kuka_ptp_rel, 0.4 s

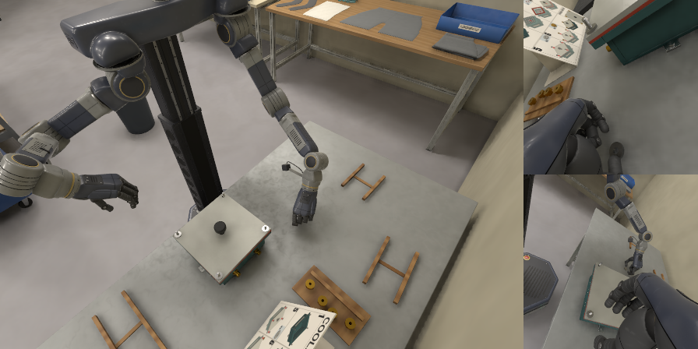R joints 107 70 -69 95 110 -109 -80, 267 -436 322, 0 -1 -100, 26 97 -1, 40, tips 15 19 124, 21 74 126, 4 74 125, -13 75 122, -28 76 109. L joints 1 40 -32 38 56 -54 -67, 560 6 6, 0 0 -100, -35 94 0, 20, tips 17 -23 106, 17 -72 107, 6 -44 74, -10 -40 66, -21 -39 60. Torso joints 752. Base. Camera 861 -462 916, -47 45 -76, 73 68 -5

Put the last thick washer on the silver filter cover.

R: PTP_REL {A1 -0.02, A2 0.00, A3 -0.01, A4 -0.05, A5 -0.01, A6 0.00, A7 -0.03}
R: GRIP(39.8)
L: PTP_REL {A1 0.72, A2 -0.59, A3 0.13, A4 0.22, A5 0.01, A6 -0.11, A7 -0.87}
L: GRIP(20.8)
